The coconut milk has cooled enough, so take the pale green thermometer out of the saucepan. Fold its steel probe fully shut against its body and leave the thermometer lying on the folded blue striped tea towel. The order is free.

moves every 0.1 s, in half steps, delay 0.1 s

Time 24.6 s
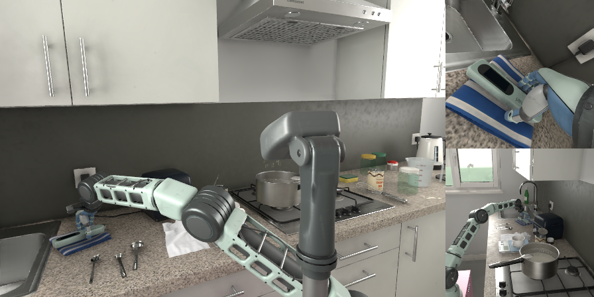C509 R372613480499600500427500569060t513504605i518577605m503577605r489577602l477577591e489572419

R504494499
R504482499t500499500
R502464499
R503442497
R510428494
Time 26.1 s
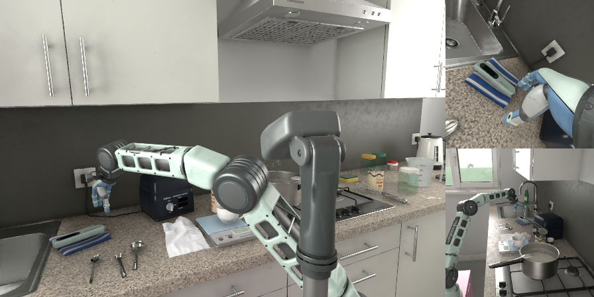C509 R394586472499600500427499569063t513502605i518577605m503577605r489577602l477577591e509550411

hold
R502498499
hold
hold
hold
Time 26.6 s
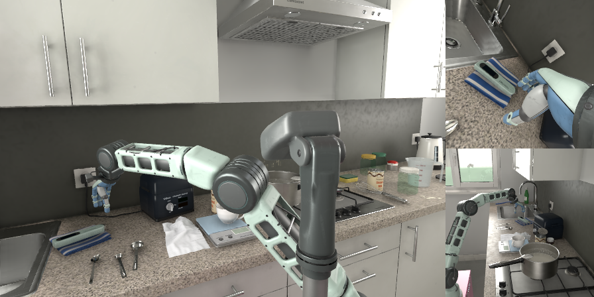C509 R394586472499600500427500569063t513502605i518577605m503577605r489577602l477577591e509550411

hold
hold
hold
hold
hold
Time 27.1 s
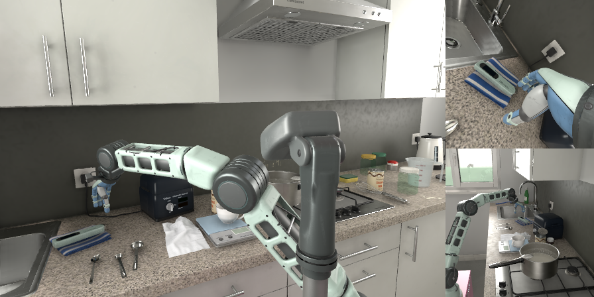C509 R394586472499600500427500569063t513502605i518577605m503577605r489577602l477577591e509550411

done
